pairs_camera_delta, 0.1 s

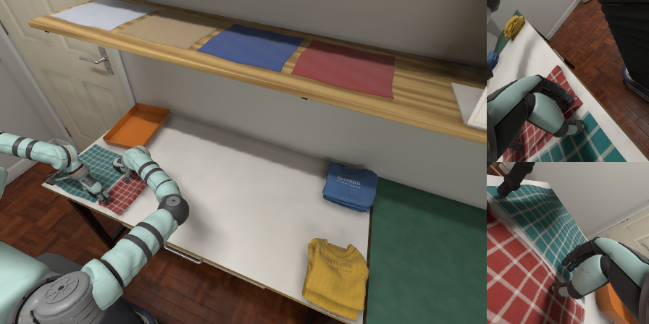R -499 43 1040, -15 52 84, -89 -43 11, 31, tips 13 18 105, 18 61 105, 3 61 105. L -557 140 954, -16 63 76, -91 -39 13, 31, tips 13 -18 104, 18 -61 105, 3 -61 105. Base. Camera 1641, 5 -67 -74

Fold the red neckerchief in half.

R: position x=+2 y=-6 z=-3 thumb thumb_x=+0 thumb_y=+0 thumb_z=+0 index index_x=+0 index_y=+0 index_z=+0 middle middle_x=+1 middle_y=+1 middle_z=+0 | L: position x=-1 y=-4 z=-3 rotation rx=+0.0 ry=-0.1 rz=+0.1 grip=+1 thumb thumb_x=+0 thumb_y=+0 thumb_z=+1 index index_x=-1 index_y=-1 index_z=+0 middle middle_x=+0 middle_y=-1 middle_z=+0 | base forward=+0 left=+0 turn_left=+0.0
